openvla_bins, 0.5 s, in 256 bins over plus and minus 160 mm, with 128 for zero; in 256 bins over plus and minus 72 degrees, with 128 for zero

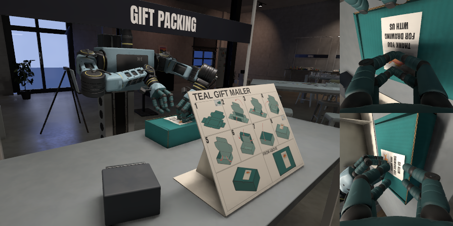R -15 -23 981, 46 80 -38, -45 58 67, 22, tips 19 -19 131, 19 20 131, -19 19 131, -19 -19 131. L 56 27 915, -46 88 9, 69 29 66, 0, tips 19 3 128, 19 -6 128, -19 -7 129, -19 0 123. Base. Camera 349, 3 -97 -26

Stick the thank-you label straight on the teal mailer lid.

108 145 75 145 128 141 52 128 128 128 128 128 128 128 128 128 128 128 128 128 128 128 128 128 128 0 128 152 147 128 97 158 128 97 159 128 156 153 128 128 128
